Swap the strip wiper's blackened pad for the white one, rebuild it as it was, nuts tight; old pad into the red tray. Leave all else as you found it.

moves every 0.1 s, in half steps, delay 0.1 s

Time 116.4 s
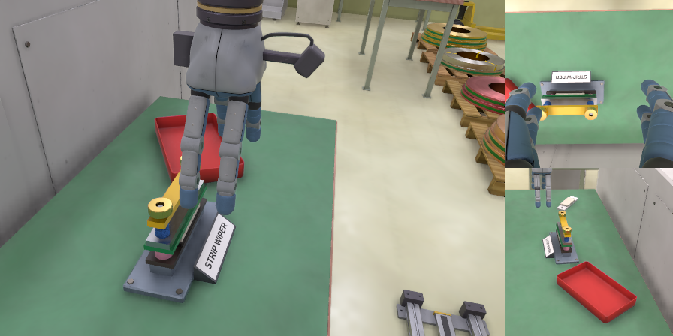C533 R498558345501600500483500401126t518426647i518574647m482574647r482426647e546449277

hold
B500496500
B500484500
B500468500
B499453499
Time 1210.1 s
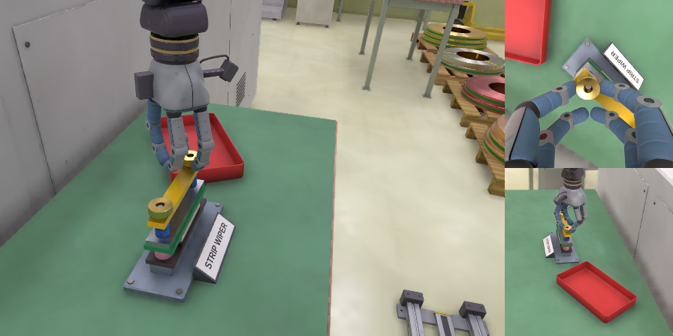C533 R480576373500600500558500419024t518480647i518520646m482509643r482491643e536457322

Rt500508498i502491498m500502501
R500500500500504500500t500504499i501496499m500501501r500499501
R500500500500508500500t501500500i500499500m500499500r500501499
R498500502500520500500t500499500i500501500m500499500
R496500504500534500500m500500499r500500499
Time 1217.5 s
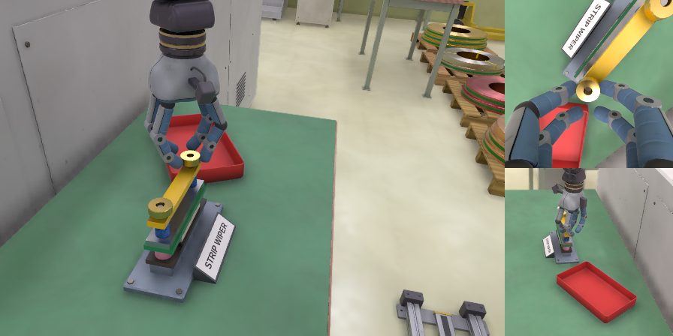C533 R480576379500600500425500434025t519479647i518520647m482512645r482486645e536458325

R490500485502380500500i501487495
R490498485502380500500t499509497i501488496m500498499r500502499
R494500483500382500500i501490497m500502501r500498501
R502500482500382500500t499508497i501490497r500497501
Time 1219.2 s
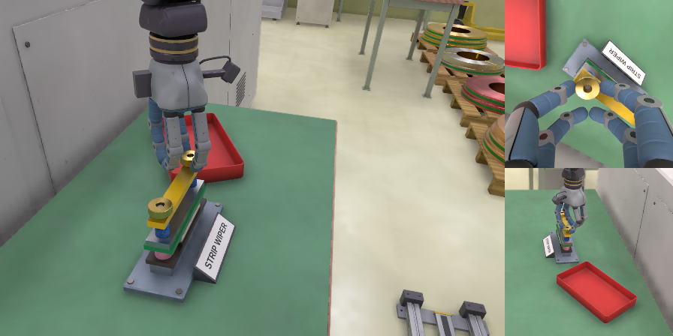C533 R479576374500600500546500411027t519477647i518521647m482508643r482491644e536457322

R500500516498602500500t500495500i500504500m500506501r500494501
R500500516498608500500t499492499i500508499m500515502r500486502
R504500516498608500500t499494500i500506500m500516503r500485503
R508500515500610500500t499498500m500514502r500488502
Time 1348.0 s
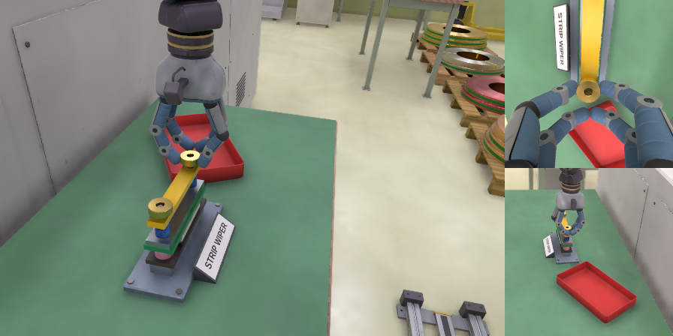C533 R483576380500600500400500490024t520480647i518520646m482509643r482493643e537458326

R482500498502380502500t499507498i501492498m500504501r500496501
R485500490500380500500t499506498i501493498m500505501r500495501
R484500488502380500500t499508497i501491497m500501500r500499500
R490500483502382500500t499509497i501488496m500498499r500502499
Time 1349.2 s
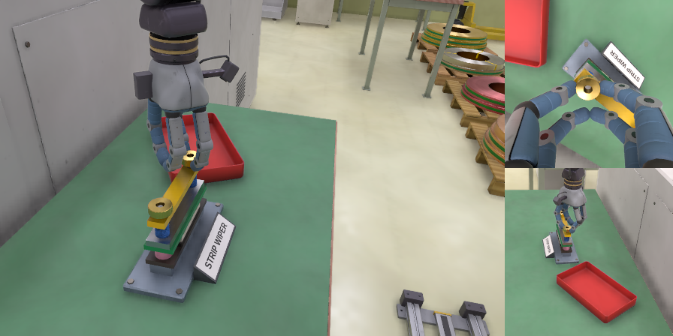C533 R480576373500600500557500418024t519480647i518520646m482508643r482494643e536457322

R500500500500498500500t499510497i501489497m500501500r500499500
Rt499509497i501490497m500502500r500498500
Ri501491498m500502501r500497501
R500500500500504500500t500504499i500495499m500501501r500499501
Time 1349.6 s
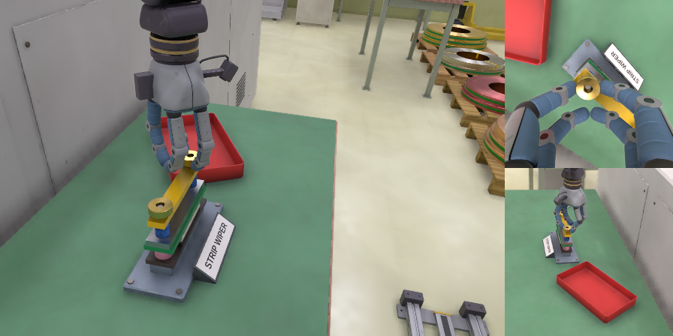C533 R480576373500600500558500419024t519480647i518520646m482510643r482492643e536457322

R500500500500510500500t501500500i500499500m500499500r500501500
R498500502500520500500t500499500i500500499m500499500
R496500504500534500500i500501499m500500499r500500499
R497500508500558500500t500500499i500501500m500501500
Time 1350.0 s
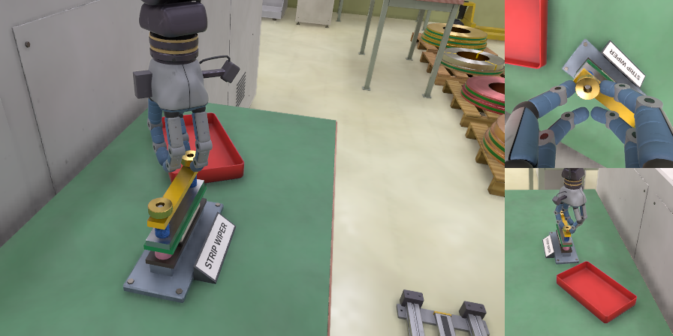C533 R479576374500600500546500411028t519478647i518521646m482510643r482493643e536457322

R497500512498584500500t500499500i500501500m500502500r500498500
R498500516498602500500t500495500i500505500m500506501r500494501
R500500516500608500500t500492500i500507500m500514502r500485503
R504500516500610500500t500494500i500506500m500514503r500484503
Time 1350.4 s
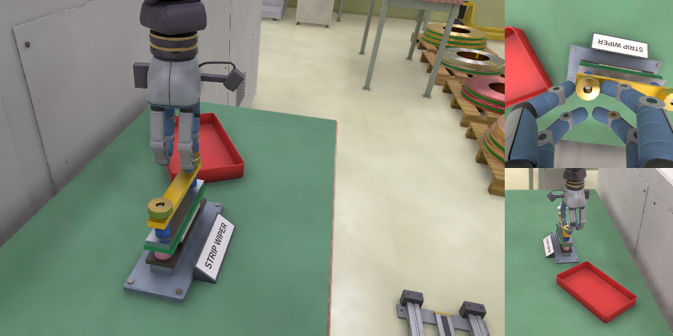C533 R479576377500600500483500402036t519473647i518525646m482515644r482487644e535458324

R508502515498610500500t500498499i500503500m500512502r500486502
R510502515498610500500t499501499r500492501
R512500513498608498500t499502500m500504501
R513498509500608498500r500498501
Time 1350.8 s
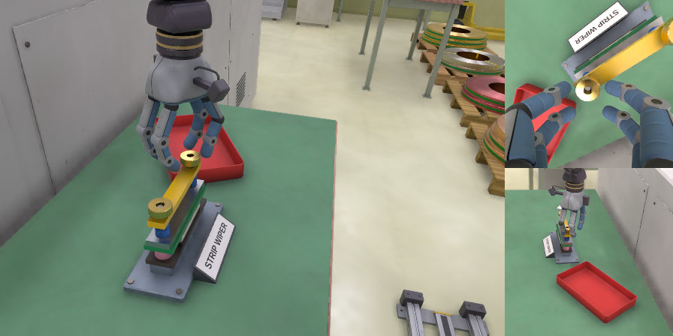C533 R481576379500600500419500441041t518471646i518528646m482527646r482474646e536458326

R515500506500608500500
R516500502500610500500
R518502500498610500500r500499500
R516500496498610500500
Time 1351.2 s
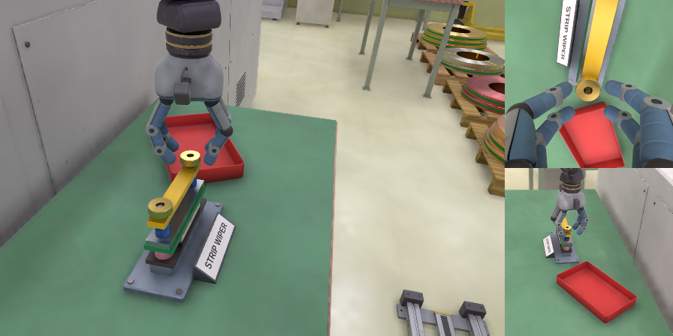C533 R484576380500600500401500514040t518472647i518528646m482528647r482472647e537458326

R515500494500610500500
R513500490500608500500
R513500488500608500500
R509500491498586500500
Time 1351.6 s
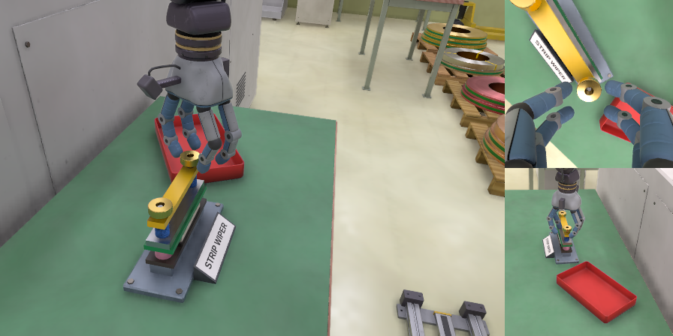C533 R487576378500600501438499578040t518472647i518528646m482528647r482472647e539456324

R505500495498546500500
hold
hold
hold
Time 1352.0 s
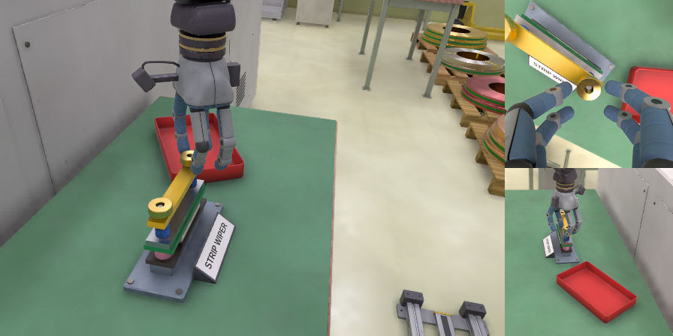C533 R487576378499600500455500589040t518472647i518528646m482528647r482472647e540456324

Rt500504500i500497500m500496500r500503500
Rt500505500i500494500m500495500r500507500
Rt500505500i500490500m500495500r500510500
Rt500505500i500496500m500495500r500505500
Rt500505500i500496500m500495500r500505500
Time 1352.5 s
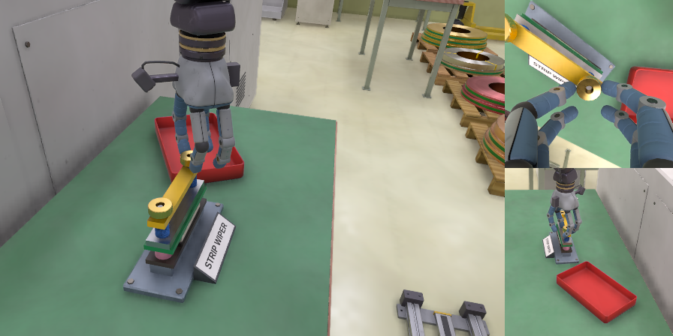C533 R487576378499600500455500589028t518478647i518522647m482523647r482479647e540456324

Rt500502499i500496499m500496499r500503499
Rt500506498i500489497m500491497r500509497
Rt500510496i500483494m500486494r500514494
R498500500500496498500r500513495
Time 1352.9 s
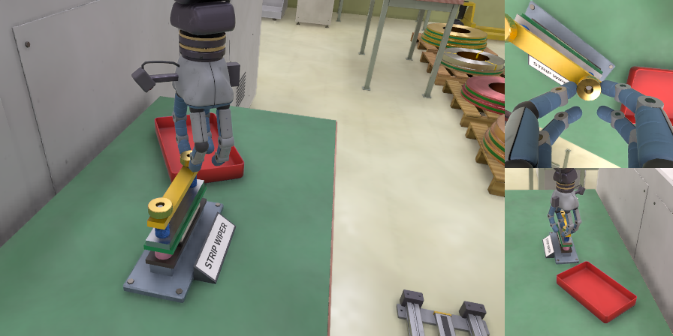C533 R487576378499600500455500589025t518480646i518521646m482514644r482487644e540456324

R498500500500486498500t500512496i500482494m500490497r500510497
R496500502500470500500
R497500506500450502500
R493500509500426502500m500497499r500503499
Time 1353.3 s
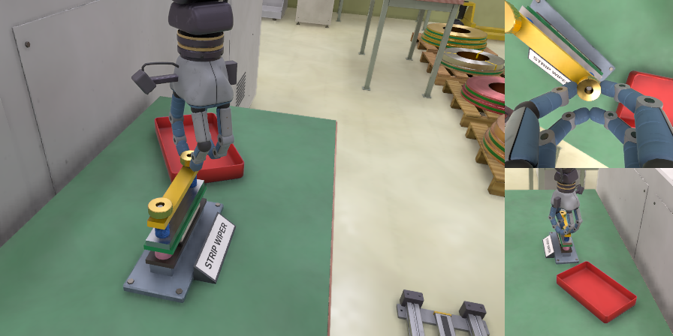C533 R487576378500600500443500582024t518480646i518520646m482507642r482494642e539456324

R489500509502406500500t500510497i500484495m500499500r500501500
R485500506502392500500t500509497i500485495m500501500r500500499
R485498506502388500500t499508498i500487496r500499501
R485500506502386500500t499507498i500489497m500502501r500498501
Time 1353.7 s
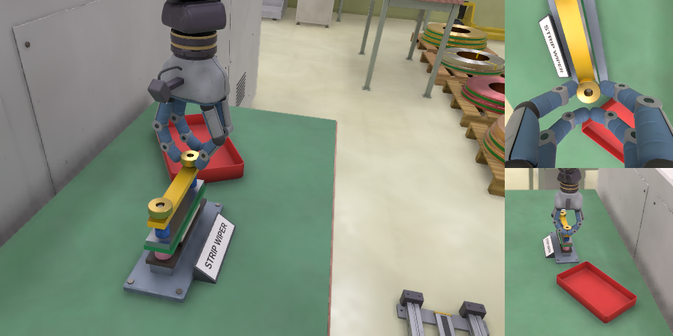C533 R484576380500600500402500520023t519480646i518520646m482508643r482493642e538457325

R484500502502386500500m500502501r500498501
R484500500500386500500t499506498i501491497m500503501r500497501
R485500494500388500500t499505499i501493498m500505502r500495502
R485500492500388502500r500496501
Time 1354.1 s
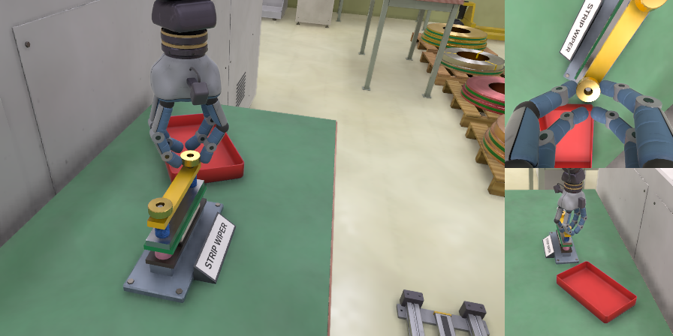C533 R481576379500600500417500445025t519479647i518520647m482511644r482490644e536458326

R486498487502386502500i501493498
R490500485502386500500i501493498
R494500485502388500500
R498500482500388500500
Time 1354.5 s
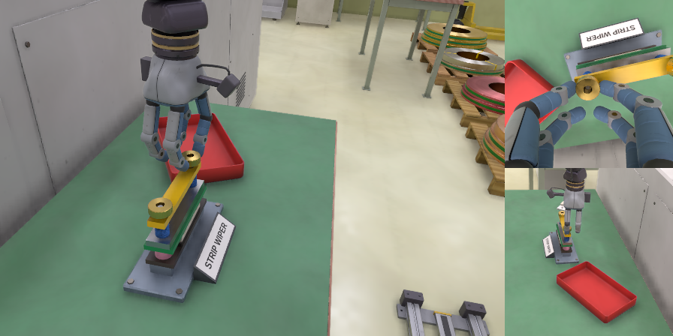C533 R479576377500600500481500402025t519479647i518520647m482514645r482488644e535458324

R502498482500388500500
R502500484500398500500t500507498i501493498
R505500487500418500500t500506498i501493498
R501500492500446502500i501493498
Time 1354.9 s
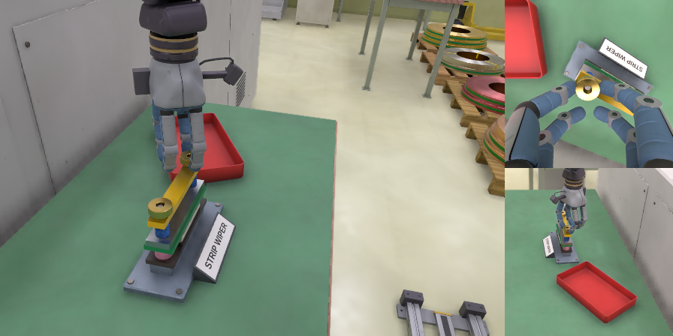C533 R479576374500600500548500412025t519479647i518520647m482514645r482488644e536457323

R502500496500474500500i501493498
R500500500500492500500i502493498
R500500500t499507498i502493498m500499500r500501500
Ri502492497m500499499
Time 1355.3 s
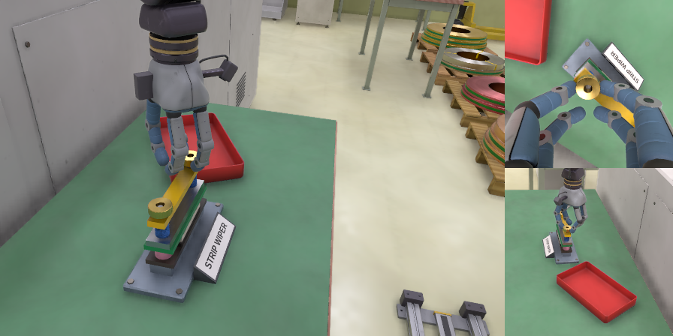C533 R480576373500600500558500419025t519479647i518520647m482513645r482488644e536457322

R500500500500504500500t500503499i501496499
R500500500500510500500t501500500i500500501m500501500r500499500
R498500502500520500500t500499500i500501500
R496500504500534500500i500501500m500502501r500498500
R497500508500558500500t500499499i500501499m500502500r500498500
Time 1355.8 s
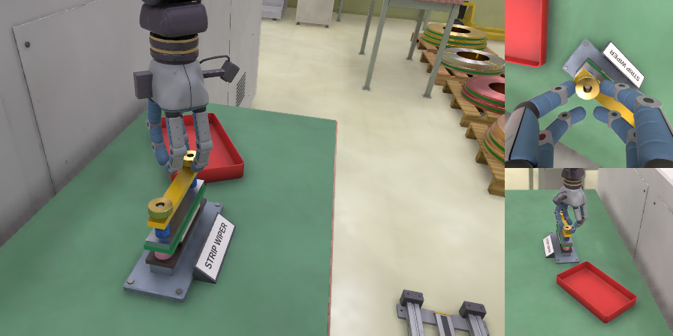C533 R479576373500600500550500413028t519477647i518521647m482514645r482487644e536457323

R498500514500588500500i500502499m500503500r500498500
R500500518498608500500t500495500i500505500m500506501r500494501
R500500518498616500500t500493500i500507500m500511501r500488501
R504500516498616500500t500496500m500511501r500488501
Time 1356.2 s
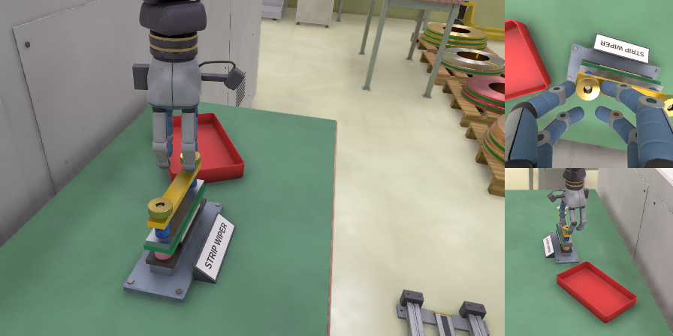C533 R479576376500600500489500401033t519474647i518524647m482518645r482484645e535458324

R508502515500616498500i500503500m500508501r500491501
R512502515500616498500r500495501
R514500513500616500500m500502501
R515500508498616500500
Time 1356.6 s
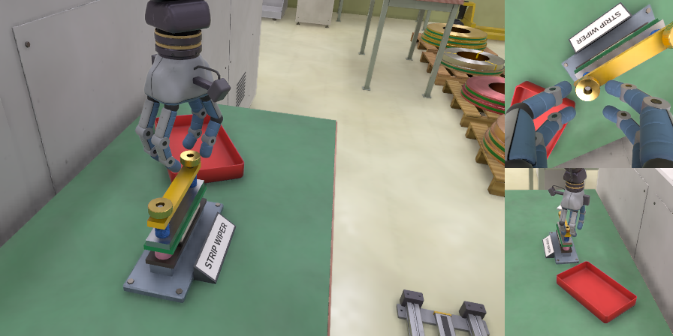C533 R481576379500600500420500439040t519472647i518528647m482527646r482473646e536458326

R517500504498616500500m500501500
R516502500498616500500
R518498498500616500500
R518500496500616500500
